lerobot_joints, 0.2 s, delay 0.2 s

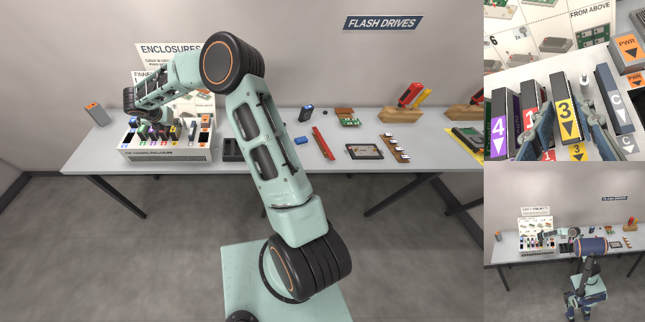R joints -13 51 41 83 -77 55 -87, 636 337 160, 56 -8 -82, -15 -99 0, 34. Torso joints 360. Base. Head -9 53. Camera -7 123 689, 60 -9 -79, -15 -99 0
{"j1.pos": -13.4, "j2.pos": 50.8, "j3.pos": 40.7, "j4.pos": 82.7, "j5.pos": -76.8, "j6.pos": 54.5, "j7.pos": -86.8, "grip.pos": 25, "t1.pos": 360.4, "forward.pos": 0.0, "left.pos": 0.0, "turn_left.pos": 0.0, "pan.pos": -8.8, "tilt.pos": 52.6}

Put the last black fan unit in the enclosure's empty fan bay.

{"j1.pos": -12.9, "j2.pos": 49.9, "j3.pos": 41.4, "j4.pos": 82.4, "j5.pos": -75.3, "j6.pos": 55.3, "j7.pos": -88.3, "grip.pos": 25, "t1.pos": 360.4, "forward.pos": 0.0, "left.pos": 0.2, "turn_left.pos": 0.0, "pan.pos": -8.8, "tilt.pos": 52.6}
